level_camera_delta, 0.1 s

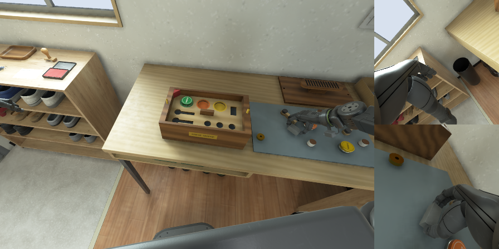R 462 587 399, 0 100 0, -60 0 80, 41, tips 13 14 104, 20 67 105, 6 67 105, -8 35 48, -18 35 43. L -540 404 297, 0 100 0, -11 0 -99, 81, tips 13 10 103, 18 -89 104, 3 -90 105, -11 -90 102, -24 -88 86. Base. Head -9 54. Camera 1495, 0 81 58, 100 0 0

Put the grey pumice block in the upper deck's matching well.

R463464507500512500485t502519496i499492499m500492498r500501499l500500500 L500500500500500500500 B500500500 E501500
